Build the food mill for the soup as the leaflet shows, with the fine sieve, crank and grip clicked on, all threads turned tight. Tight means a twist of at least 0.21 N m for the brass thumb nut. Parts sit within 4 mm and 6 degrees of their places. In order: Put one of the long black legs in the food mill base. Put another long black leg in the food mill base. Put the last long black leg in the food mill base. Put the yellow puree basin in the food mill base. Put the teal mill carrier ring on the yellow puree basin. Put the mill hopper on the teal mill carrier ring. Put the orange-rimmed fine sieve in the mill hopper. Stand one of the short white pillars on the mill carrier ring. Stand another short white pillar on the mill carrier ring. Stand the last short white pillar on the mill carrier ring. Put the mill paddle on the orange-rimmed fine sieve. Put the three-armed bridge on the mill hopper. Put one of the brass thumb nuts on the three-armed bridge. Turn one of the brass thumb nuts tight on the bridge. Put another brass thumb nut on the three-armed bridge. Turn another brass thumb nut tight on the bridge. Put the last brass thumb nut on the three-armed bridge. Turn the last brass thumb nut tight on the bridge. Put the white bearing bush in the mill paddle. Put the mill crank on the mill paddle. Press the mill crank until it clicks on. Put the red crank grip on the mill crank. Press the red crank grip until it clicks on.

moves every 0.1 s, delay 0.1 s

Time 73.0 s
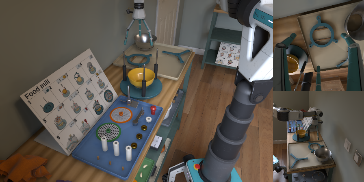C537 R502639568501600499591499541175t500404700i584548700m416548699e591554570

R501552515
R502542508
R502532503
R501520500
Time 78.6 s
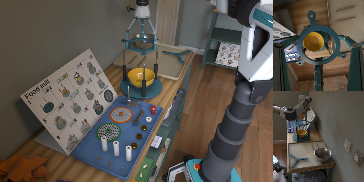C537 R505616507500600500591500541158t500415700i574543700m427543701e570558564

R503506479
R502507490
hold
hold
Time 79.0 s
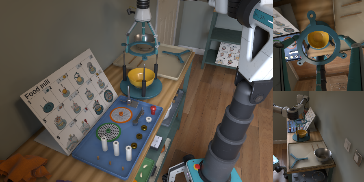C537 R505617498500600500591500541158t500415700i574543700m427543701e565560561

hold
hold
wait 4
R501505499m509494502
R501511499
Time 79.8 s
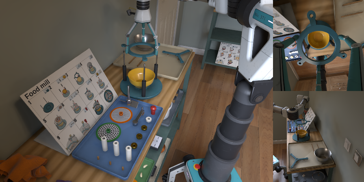C537 R505618498500600500591500541158t500415700i574543700m427543701e565560561

R501515499
R501513499
R502511499
R502509499
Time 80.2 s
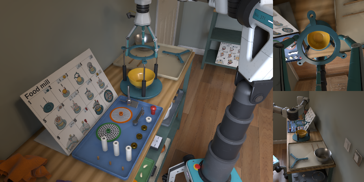C537 R505622498500600500591500541158t500415700i574543700m427543701e565561562

hold
hold
hold
hold
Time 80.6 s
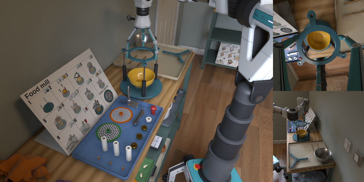C537 R505625498500600500591500541158t500415700i574543700m427543701e566562562

hold
R501508499
R501518499
R501531499
R501538499
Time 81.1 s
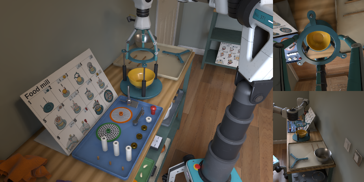C537 R505627498500600500591500541158t500415700i574543700m427543701e566562562

R501541499
R501540499
R502534498
R502526498
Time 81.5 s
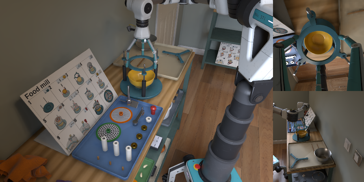C537 R505640498500600500591500541158t500415700i574543700m427543701e566565562

R502518498
R502513499
R501507499t501509502i488492503m509494501
hold
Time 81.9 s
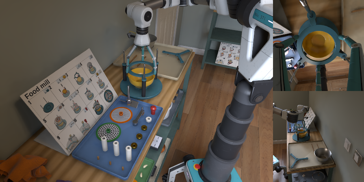C537 R505647498500600500591500541158t500415700i574543700m427543700e566567561

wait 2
Rt501509502m509495502
Rt501501500i495496501m502498500
Rt500485495i511505495m488507495
Rt500473490i526514488m477513490
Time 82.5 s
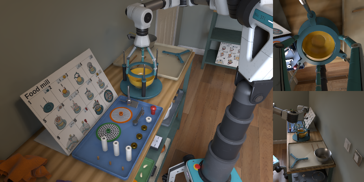C537 R505648498500600500591500541158t500415700i574543700m426543699e566567561

Rt500465485i532518483m469518484
Rt500476488i522513487m478513487
Ri510506493
hold
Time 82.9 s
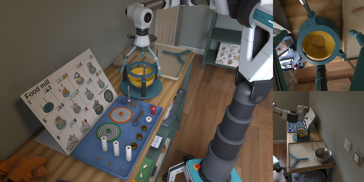C537 R505648498500600500591500541175t500378684i605560684m396560685e566567561

hold
R501489499
R501476500
R501457502
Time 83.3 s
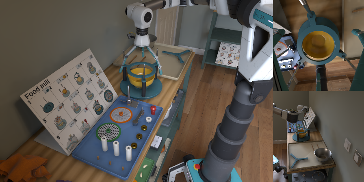C537 R505647498500600500591500541175t500376683i607562682m393562682e566567561

R502443507e508481506
R503436517
R504435529t500503501i497499501m503498501
R506445544500501500500t500510504i492496505m508495505
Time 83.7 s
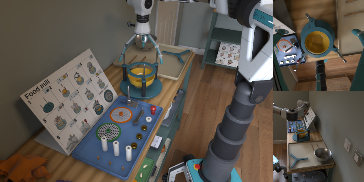C537 R505631501500600500591500541175t500376683i607562682m393562682e568563563

R507457556500502500500t500513507i489494508m511494508
R508474566t500512508i490494508m510494509
R508489572t500506505m504497504
R509501574501502500500t500504503i495497504m505497504
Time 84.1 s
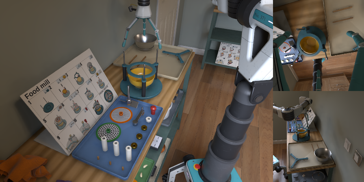C537 R507618519500600500592500539175t500391691i596555691m405555691e578557567

R508508575501502500500i496498502m505498502
R508512575501502500500t500507503i491495504m510494505
R508514575501502500500t500501500i499499500m501499500
R508514575t500504501i496497502m504498502
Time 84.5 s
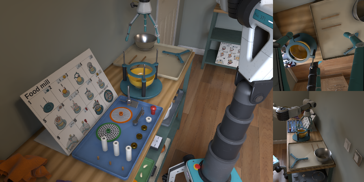C537 R509621542500600500593500538175t500396695i588551695m412551695e592553570

R509515574501502500500t500498500i504502499m496502499
R509514574t500500501i501500500m500500501
R509515575501502501500t500504502i494497503m506496503
R508514575t500499500i501501500m499501499
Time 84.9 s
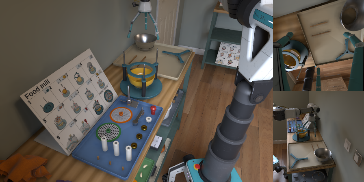C537 R511626566501600500593500536175t500396695i590552695m411551695e599550571

R509515575501502500500
R508514574
R509515574501502500500m498501499
R508514574
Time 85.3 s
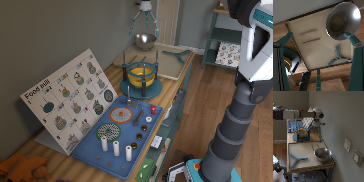C537 R513631590501600500594500534175t500395695i591553695m410552694e601550571

R509514574501502501500
R509515572
R508516567501502501500
R507521554
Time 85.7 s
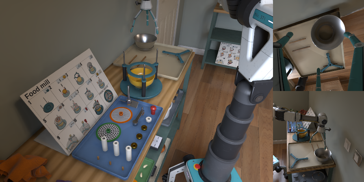C537 R515636613500600499595500532175t500395695i591553695m409552694e595552571

R506526539501501500500
R504526522
R503521511
R503513503
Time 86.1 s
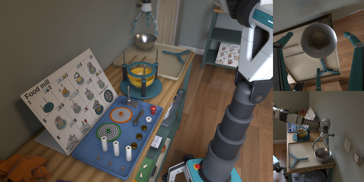C537 R516644626500600499595500531175t500395695i591553695m409552694e586558569

hold
hold
hold
hold
R501498498
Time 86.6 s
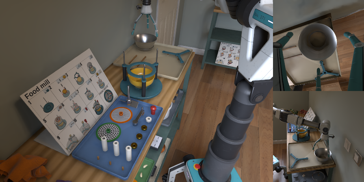C537 R516647627500600500595500531175t500395695i591553695m409552694e585559569

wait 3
R501507496
R500516495
R500526495
R500529496
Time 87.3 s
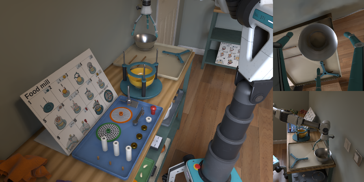C537 R516649627500600500595500531175t500395695i591553695m409552694e585560569

R501526497
R501520497
R502511498
hold
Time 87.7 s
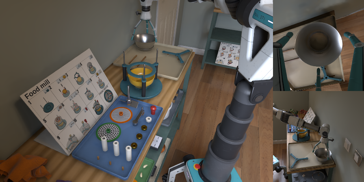C537 R515658626500600500595500531175t500395695i591553695m409552694e582563568

R502501498
Rt500504502i497498502m501500501
Rt500510505i493496505m506497504
Rt500513504i490494504m509495505
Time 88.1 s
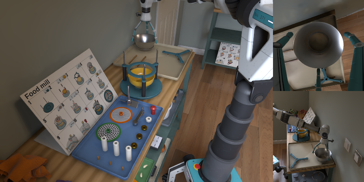C537 R516659626500600500595500531175t500396695i590552695m409552694e582564568

Rt500511502i489494503m509494504
Rt500497499i491495501m508495502
Rt500505502i496497502m502499501
Rt500511504i491495504m506496503
Rt500515504i489495504m508496503
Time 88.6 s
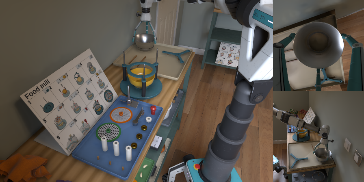C537 R516660626500600500595500531175t500403698i581546698m416548698e582564568

Rt500511503i488493504m510494504
Ri489491504
Rm510493504
Rm511493504
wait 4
R502498497
hold
R502498497
hold
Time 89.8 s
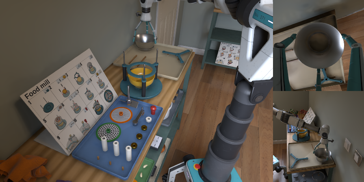C537 R516659626500600500595500531175t500407699i581548699m416550698e582564568

hold
R502488497
R501476497
R501457495
R501443491
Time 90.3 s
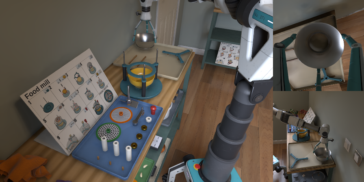C537 R515656626500600500595500532175t500407699i581547699m416550698e583563568

R501433482
R501430474
R499433464t499509503m509493504
R498439454500499500500
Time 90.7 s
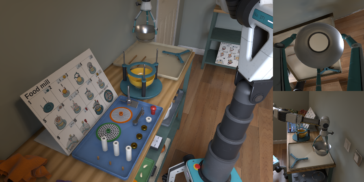C537 R515637621500600500595500531175t500407699i581547699m416549698e590556570

R497448444
R497457437
R497466432500499500500
R496472429
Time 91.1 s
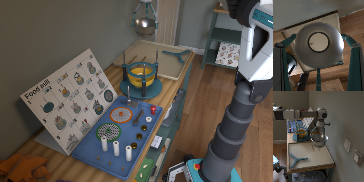C537 R514622604500600501595500532175t500407699i581547699m416549698e598550571

R495477427499499500500
R496479426499499500500t499510502i488493504m510493503e501503501
R496480426499498500500t499510502e497505500
R496480426t499510502m509494503
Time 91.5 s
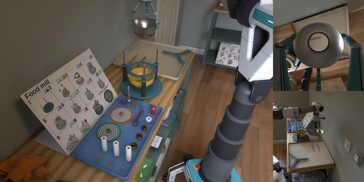C537 R512615582500600501594500533175t500407699i580548699m416549698e601548571

R496480426t499509503i489491504
R495480426t499509503m510494504
R495480426499499499500t498509503
R495480425t498510503i489492504m511493504
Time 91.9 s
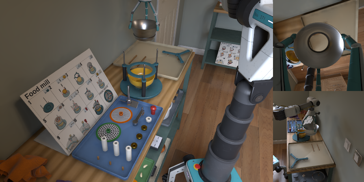C537 R510609559499600501594500534175t500407699i580547699m416549698e599549571

R496479426499498500500t498510503
R496480426t498510503
R496479426t498510503i489492504m510494504
R496480426500499500500t498509503
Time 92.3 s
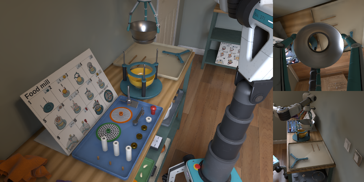C537 R508604536500600500593500536175t500407699i581547699m416549698e589553570

R495480426t498509503
R496482427500499500500t498509503m511493504
R496491430t498510503
R497504436499499500500t498510503m510493504e461509482
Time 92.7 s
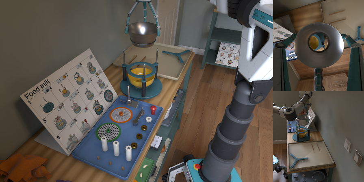C537 R506598514500600501593500537175t500407700i581547700m416549698e573557565

R498518451t498510503
R499527468t498510503
R501527483500499500500t498510503
R501522492t498510502
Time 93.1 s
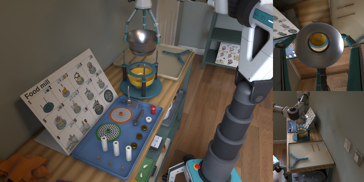C537 R505604499500600500593500537175t500407700i581547700m416549698e562560560

R502513496t498510502
R502506498t498509502
R502501499t498509503
Rt498509503
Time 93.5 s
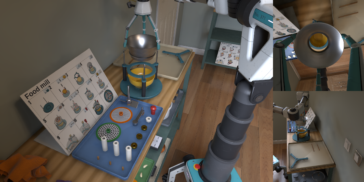C537 R505609498500600500592500538175t500407699i581547700m416549698e562562560

Rt498510503
Rt498510503m511494504
Rt498510503
Rt498510503i490492504
Rt498509503m510493504
Rt498509503i489492504
Rt498510502
Rt498510502
Rt498510502
Rt498509503
R501499498t498509503
R500508499t498509503
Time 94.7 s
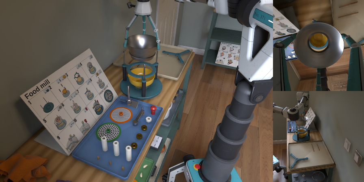C537 R505609498500600500592500538175t500407699i581547700m416549699e562562560

R500519499t498510503
R500533499t498510503
R500542499t498510503
R500543499t498510502i489493503
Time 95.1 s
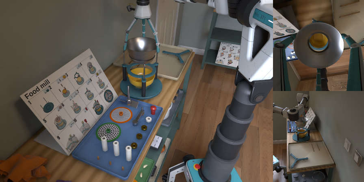C537 R505615498500600500592500538175t500407699i581547700m416549699e563563560

R501539499t498510502
R501531499t498509502
R501525499t498509503
R502519499t498509503
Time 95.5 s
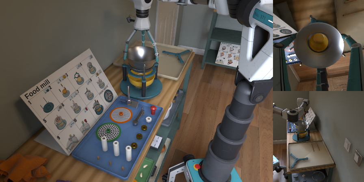C537 R504628498500600500592500538175t500407699i581548699m416549699e565566561

R501515499t498510503
R501510499t498510503
Rt498510503
Rt498510503
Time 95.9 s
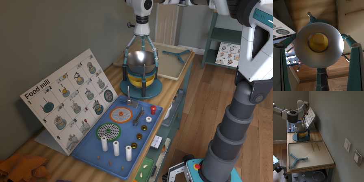C537 R504634498500600500592500538175t500407699i581548699m416549699e566567561

Rt498510503
Rt498510503
R502498499500500500500t498510503
R502499499t499507502i492494503m508495503
Rt500502501i497498501m503498501
Rt500499500i501500500m499500500
Rt500499500i501501500m499501499
Rt500499500i502501500m498501499
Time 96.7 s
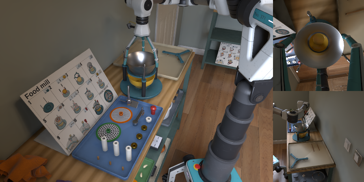C537 R505635498500600500592500538175t500405699i583549699m414550698e566567561

Rt500498500m498501498
Rt500493498i505503498m495502497
Rt500490495i508504495m493504494
Rt500493496m495503497
Rm498501499
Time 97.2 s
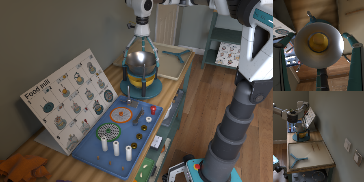C537 R505635498500600500592500538175t500396695i589552696m408553693e566567561

R501497498m501499502
R501488498
R501476498
R499459494
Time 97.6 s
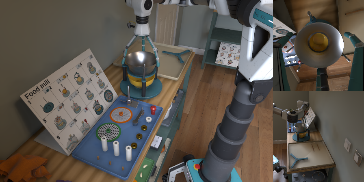C537 R504633498500600500592500538175t500395695i591553694m408553694e566567561

R496449487t500503502i498498502m504498502
R489452470t500509505i493495505m508495505
R482464454t500513504i490494505m511493504e453503471
R477482440t500513503i489494504m510494503e445507462
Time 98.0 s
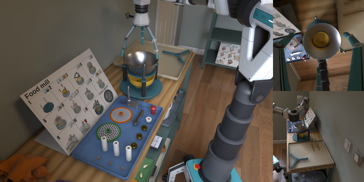C537 R502619493500600500593500538175t500401698i587550697m414550698e561566559

R474497434t500511501i491495501m509495501e445503458
R473507431t500511500i490495500m510495500e449502457
R473512431t500511500i490494500m511494500
R473517432t500511500i490494500m510494500
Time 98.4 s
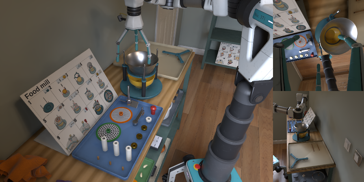C537 R494618473500600500593500538153t500418700i573542700m428541700e543568546

R473523433t500511500i490494500m510494500
R475531436t500511500i490494500m510494500
R477539441t500511500i490494500m510494500
R481548448t500511500i490494500m511494500
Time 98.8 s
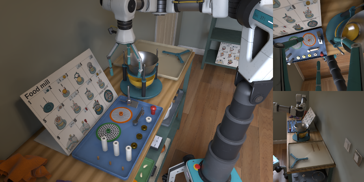C537 R485626453501600500592499538123t500433700i560534700m442534699e529571529

R484556456t500511500i490494500m511494500
R488561467t500511500i490494500m511494500
R492563476t500511500i490494500m510494500
R495558485t500512500i490494500m510494500
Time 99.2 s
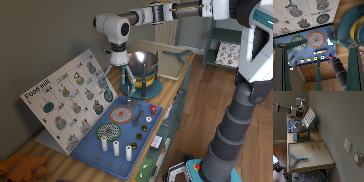C537 R480643439501600501592499538092t500448700i547527699m456526699e524578516

R498550491t500512500i490494500m510494500
R500538496t500512500i489494500m510494500
R501527498t500512500i489494500m510494500
R501515499t500513500i489494500m510494500
